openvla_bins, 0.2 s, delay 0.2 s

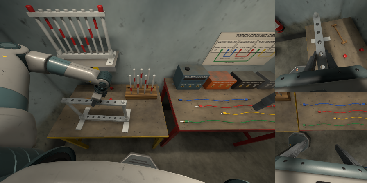R 584 75 389, 0 65 76, 99 11 -10, 128. L -306 75 645, -52 53 67, 6 -76 65, 36. Base. Camera 827, 0 -65 -76

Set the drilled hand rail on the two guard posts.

128 128 128 128 128 128 255 129 128 129 128 128 128 111 128 128 128
